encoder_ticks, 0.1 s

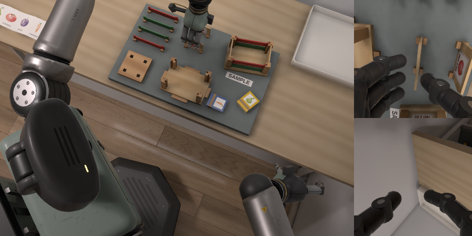R joints 127 45 -128 133 -74 -40 41, 574 -283 236, 76 -22 -62, -37 63 -68, 27, tips 0 -23 145, 23 102 129, 0 21 146, -23 102 129. L joints 112 39 -128 82 -70 27 -14, 579 319 118, -10 -8 -99, 80 58 -12, 17, tips 0 18 145, 23 -17 146, 0 -17 146, -23 -17 146. Torso joints 727. Base. Camera 204 -191 1235, 15 25 -96, 86 -52 0
3491,2559,591,3565,1204,1593,2515,27,0,-23,145,23,102,129,0,21,146,-23,102,129,3322,2495,587,2980,1255,2352,1889,17,0,18,145,23,-17,146,0,-17,146,-23,-17,146,727,0,0,2048

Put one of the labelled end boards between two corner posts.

3491,2559,591,3564,1204,1593,2514,27,0,-23,145,23,102,129,0,21,146,-23,102,129,3299,2492,584,2973,1273,2331,1886,15,0,16,145,23,-16,146,0,-16,146,-23,-16,146,727,0,0,2048
